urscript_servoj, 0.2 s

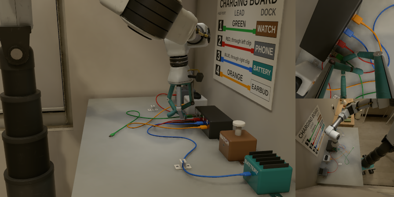R joints 50 45 -71 93 -124 77 59, 506 -194 7, 12 -3 -99, -97 22 -12, 31, tips 0 53 154, 6 -2 168, -5 -3 168. Torso joints 447. Base. Camera -8 -1017 362, 40 88 -27, 91 -41 0
servoj([0.8777, 0.7914, -1.2404, 1.6255, -2.1718, 1.3522, 1.0347])
rq_move(210)
set_thumb([0.000, 0.053, 0.154])
set_index([0.006, -0.002, 0.168])
set_middle([-0.005, -0.003, 0.168])
set_torso([0.447])
set_base([0.000, 0.000, 0.0000])

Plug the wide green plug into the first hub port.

servoj([0.8816, 0.7849, -1.2383, 1.6074, -2.1683, 1.3495, 1.0227])
rq_move(203)
set_index([-0.010, -0.004, 0.160])
set_middle([0.009, -0.003, 0.161])
